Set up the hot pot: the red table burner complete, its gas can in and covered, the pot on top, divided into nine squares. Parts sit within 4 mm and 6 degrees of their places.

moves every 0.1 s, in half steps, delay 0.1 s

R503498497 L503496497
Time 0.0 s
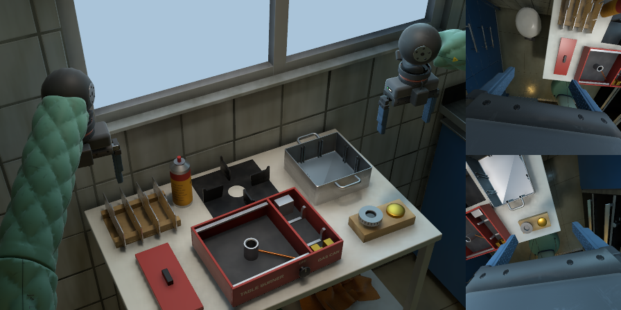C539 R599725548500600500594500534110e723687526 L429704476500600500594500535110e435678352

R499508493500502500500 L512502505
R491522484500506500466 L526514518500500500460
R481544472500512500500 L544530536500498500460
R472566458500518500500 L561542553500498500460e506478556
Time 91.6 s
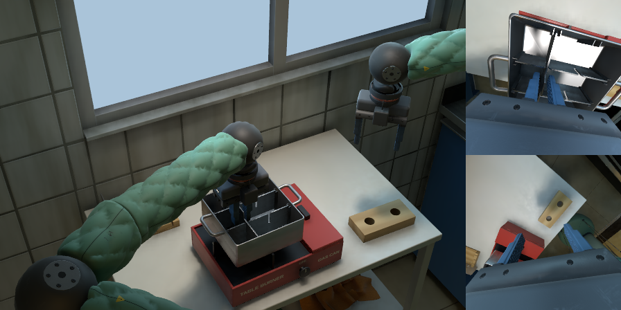C539 R582729536500600500596500471080e702642510 L503750498499600500588501547018e438679390

hold
hold
L504476499
L502456499
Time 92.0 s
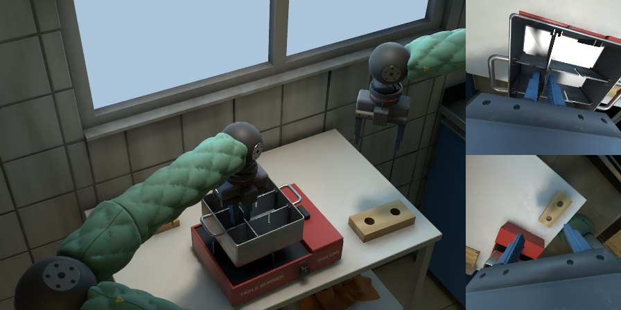C539 R582729536500600500596500471080e702642510 L503750497499600500588500547018e438679390

L496432501
L485420505e508478501
L462430514e506484500
L436456524500500500504e501498502
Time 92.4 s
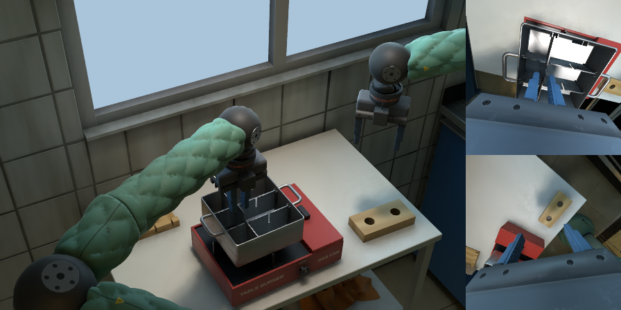C539 R582729536500600500596500471080e702642510 L501738498499600500588500547018e438675388

L414490532e497514505
L402510537500502500500e495520510
L398520538e496524517
L401520535e497522518
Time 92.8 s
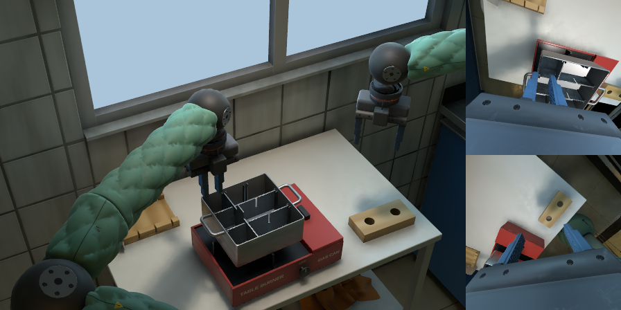C539 R582729536500600500596500471080e702642510 L484735504500600500588500547022e438677386

L401522535e498522523
L399520536500502503500e501518528
L402522537e502518533
L402522537e503518534
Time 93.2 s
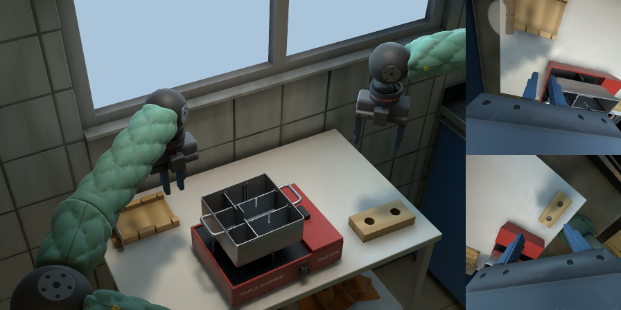C539 R582729536500600500596500471080e702642510 L463740512500600499589500546022e437681388

L402522537e504518539
L398522538501502502500e507518544
L401528535e508520549
L408536534e509524553
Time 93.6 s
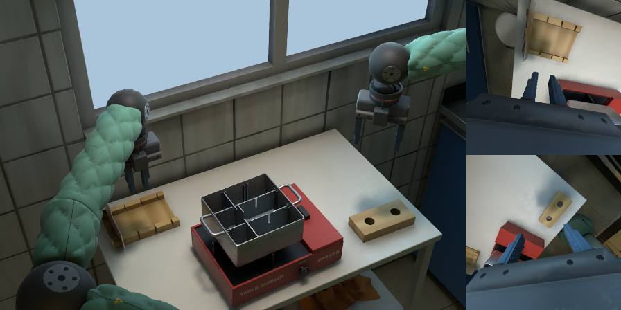C539 R582729536500600500596500471080e702642510 L442745520500600499589500545022e437684393

L428552527e507528552
L452564518
L477562507
L493546504
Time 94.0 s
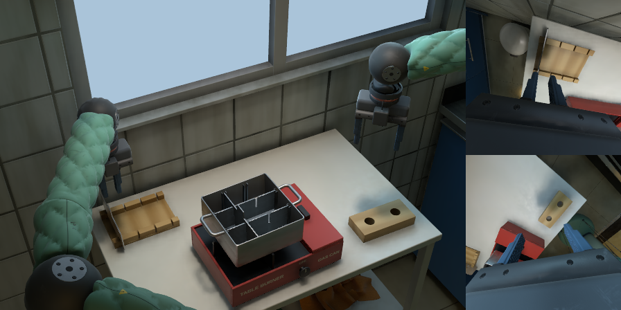C539 R582729536500600500596500471080e702642510 L426756525500600499589501545022e437689399

L502524499
hold
L504496499
hold
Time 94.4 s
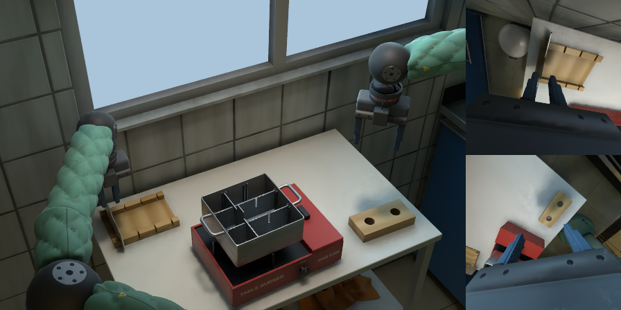C539 R582729536500600500596500471080e703642510 L425763526499600500589501545022e437691399

L502500499
L500512497500502500500
L499528496
L500540497e504518523
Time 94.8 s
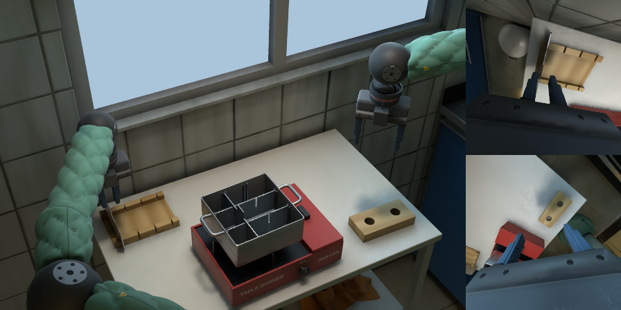C539 R582729536500600500596500471080e702642510 L425764526499600500590501544022e437692400

L502544499e505516525
L504540499
L503532497
L503518497
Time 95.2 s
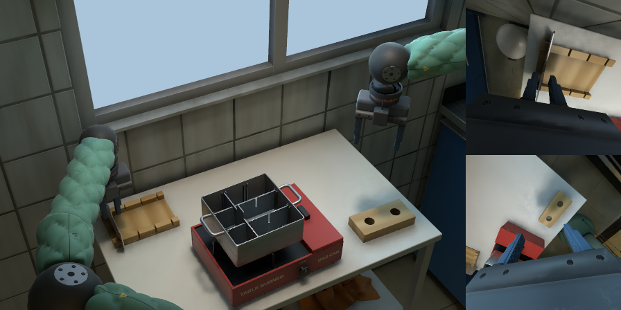C539 R582729536500600500596500471080e702642510 L425773526499600500590501544022e436695401

hold
hold
L502494499500500500478
hold
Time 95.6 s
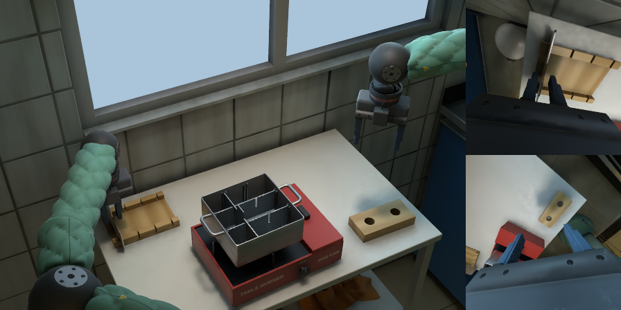C539 R582729536500600500596500471080e703642510 L425776526499600500590501544022e436696401

hold
hold
hold
hold
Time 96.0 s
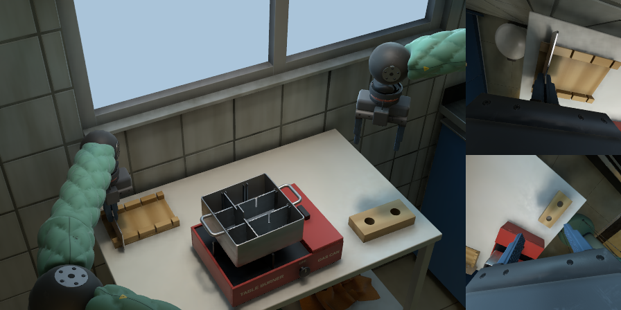C539 R582729536500600500596500471080e702642510 L424776526500600500590501544002e436696401

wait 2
L503476497
L503454497
L503434500
L503426500e510478518
L504410499e512470516
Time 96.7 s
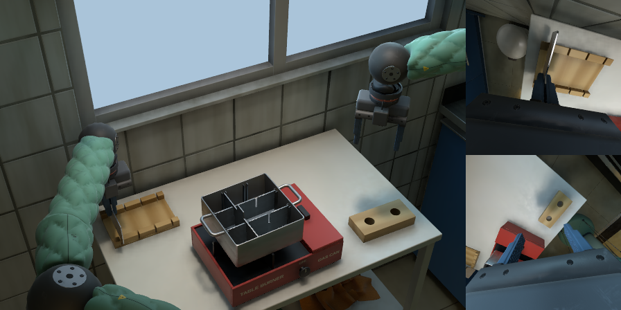C539 R582729536500600500596500471080e703642510 L425769526500600500590501544002e436694400

L507394499e513464512
L517388496e512468511
L533388493e512466511
L556404486e511466504
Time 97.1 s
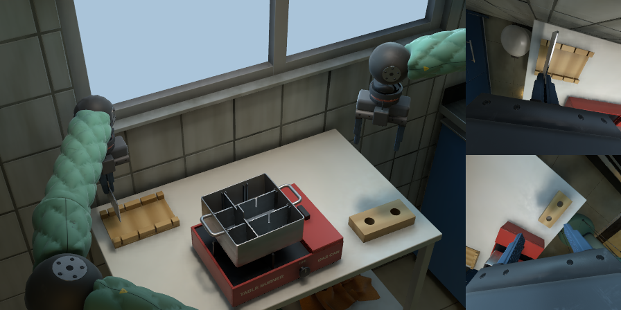C539 R582729536500600500596500471080e703642510 L426749526500600500590500544002e438686398

L581418481500498500500
L600444475
L608462473
L613476472e504486499
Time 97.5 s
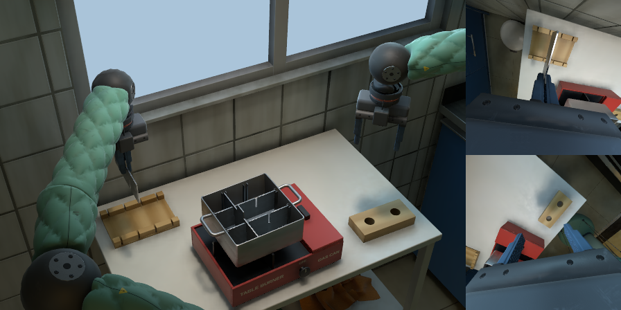C539 R582729536500600500596500471080e702642510 L441733522499600500589501545002e439680394

L614482470499498498500e507484505
L617482471e508484509
L616482472e508486512
L617480471e510482515
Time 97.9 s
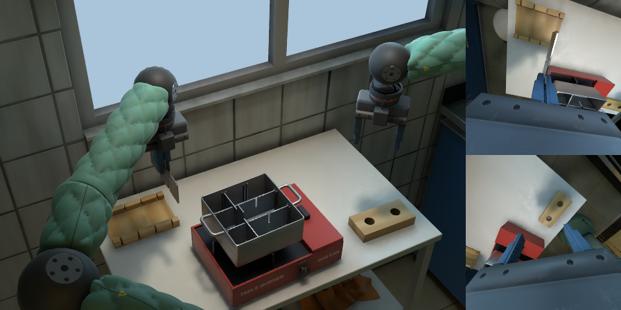C539 R582729536500600500596500471080e702642510 L463730517499600500589501545002e439676392

L616482472e511482519
L616482472500498500500e515482527
L617480471e516478528
L614482470499498498500e518478530
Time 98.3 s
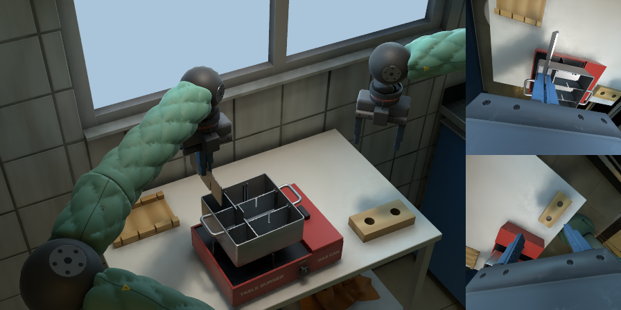C539 R582729536500600500596500471080e702642510 L487726511499600500589501546002e441671393

L611484473e520478536
L600502475e517484535
L580520479502498499500e515492532
L552538487
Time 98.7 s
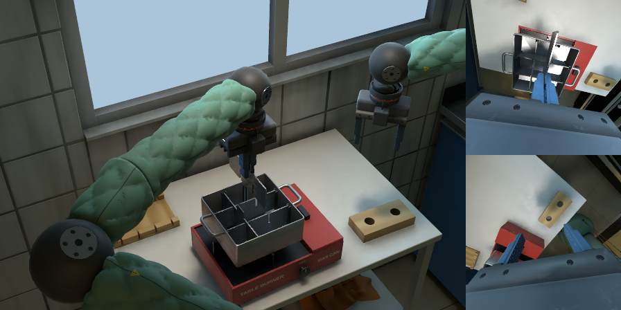C539 R582729536500600500596500471080e702642510 L509724506499600499588501547002e444666397

L525542495
L506526498
L503508497
hold
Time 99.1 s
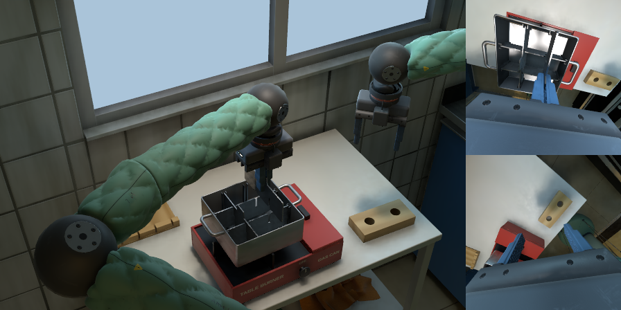C539 R581729536500600500596500471080e702642510 L515732504500600500588500548002e445668399

hold
hold
hold
L502500499
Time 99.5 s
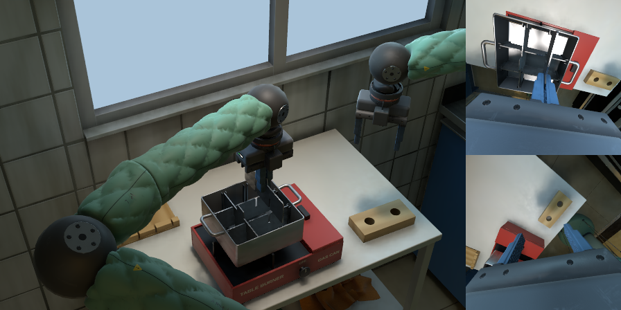C539 R582729536500600500596500471080e702642510 L515732504500600500588500547002e445668399

L500504500
L502506499
L502508499
L503508497
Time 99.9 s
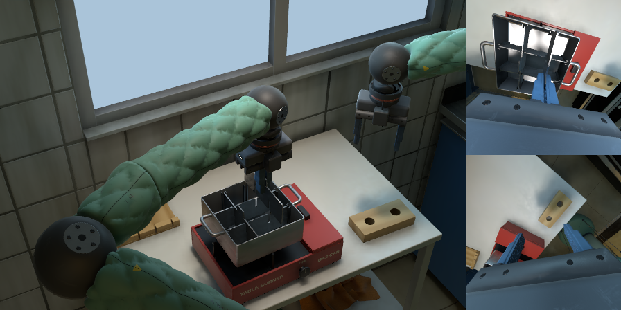C539 R582729536500600500596500471080e702642510 L515734504500600500588500547002e444668400

L503508500
L503508500
L502508499
L503508497
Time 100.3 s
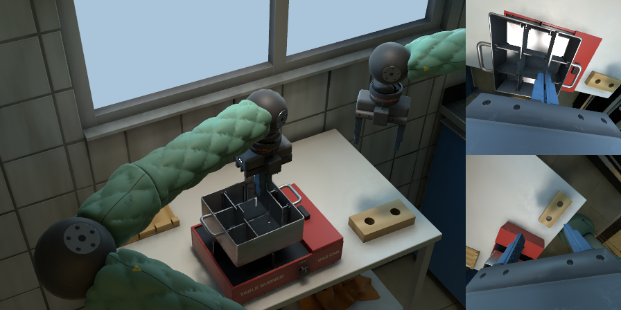C539 R582729536500600500596500471080e702642510 L515736504500600500588500547002e444669400

L503508497
L503510497
L503508497
L504508499
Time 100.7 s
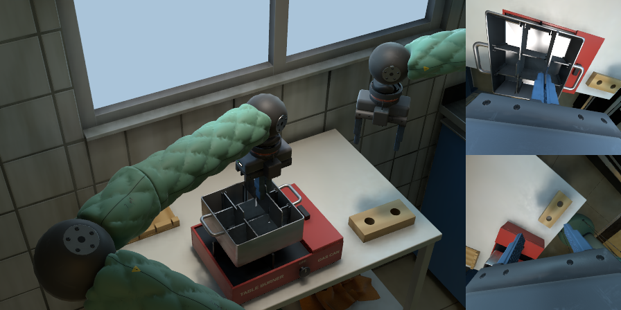C539 R582729536500600500596500471080e702642510 L515738504500600500588500547002e444671400

L503508500
L503508500
L502508499e503502513
L502508499
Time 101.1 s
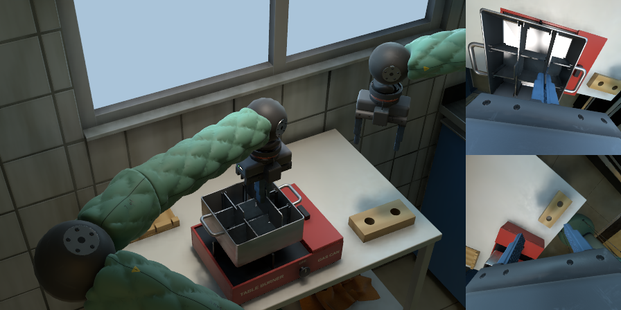C539 R582729536500600500596500471080e702642510 L515741504500600500588500547002e443672401

L502508499
L503508497
L503508497
L503508497
